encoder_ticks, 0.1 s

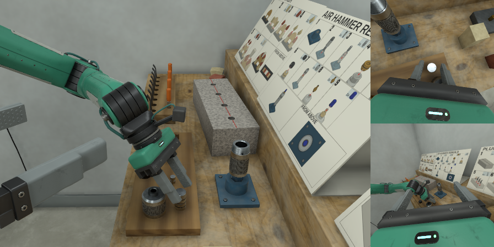R joints 14 21 4 143 -111 69 -11, 470 -142 352, 58 81 -7, 81 -59 0, 110. L joints 45 36 -61 113 -144 74 39, 599 100 71, 52 -25 -82, -44 -90 0, 44. Torso joints 692. Base. Camera 587 -391 498, 4 88 -48, 100 -3 1
2211,2286,2099,3676,787,2831,1926,110,2564,2461,1357,3337,405,2893,2487,44,692,0,0,2048

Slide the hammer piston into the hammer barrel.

2212,2286,2099,3676,787,2831,1926,110,2564,2461,1357,3336,405,2892,2487,4,692,0,0,2048
